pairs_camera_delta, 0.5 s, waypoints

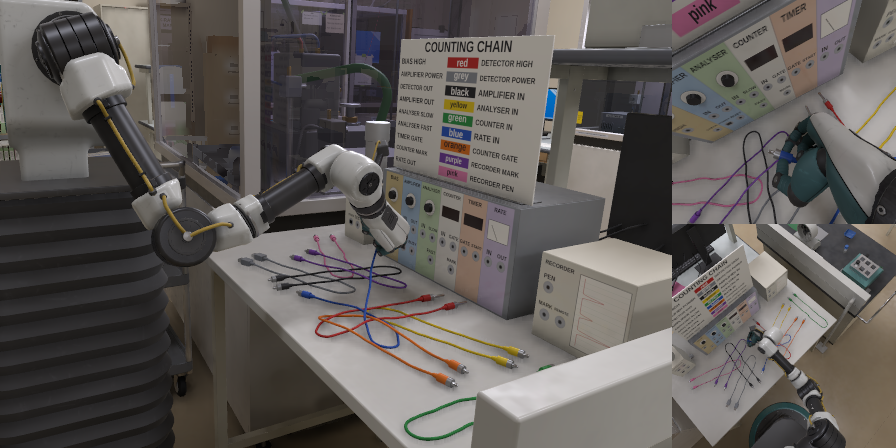R 89 35 1183, -24 42 87, 89 46 2, 2, tips 18 34 106, 18 57 108, 6 45 62, -10 43 56, -22 42 51. Base. Camera 1266, 3 -96 -27

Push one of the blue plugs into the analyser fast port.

position x=+57 y=+43 z=+54 rotation rx=-7.0 ry=+30.2 rz=+16.0 grip=-2 thumb thumb_x=+2 thumb_y=+13 thumb_z=-6 index index_x=+3 index_y=-12 index_z=-8 middle middle_x=+0 middle_y=-1 middle_z=+1 little little_x=+1 little_y=+0 little_z=+0 | base forward=+0 left=+0 turn_left=+0.0
